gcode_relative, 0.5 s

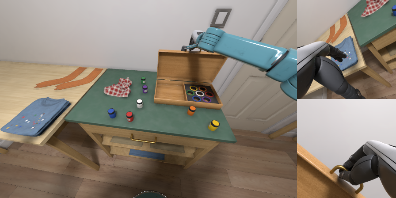R 768 -325 276, 60 -16 -78, 76 -20 62, 0, tips 14 42 123, 19 50 125, 4 49 124. L 312 474 200, 0 0 -100, -100 0 0, 96, tips 15 12 123, 21 -106 124, 4 -106 125. Base. Head -7 45. Camera 190 -10 468, 70 -9 -70, -12 -99 0

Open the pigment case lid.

T1 G91 G1 X62.1 Y-16.7 Z-4.0 A-1.5 B-5.9 C0.0 S0.5
